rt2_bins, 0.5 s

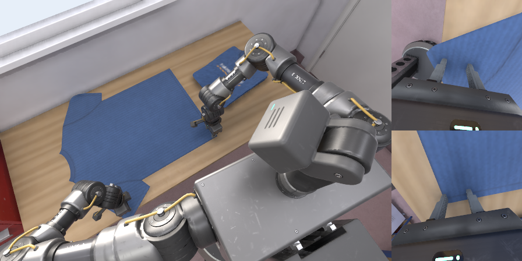R 426 -39 18, 0 0 -100, 100 9 0, 45. L 282 447 14, 0 0 -100, 100 10 0, 47. Base. Camera 48 202 1021, 38 -16 -91, -43 -90 -2

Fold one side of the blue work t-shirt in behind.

0 128 129 126 128 128 128 151 128 128 127 128 130 128 150 128 128 128
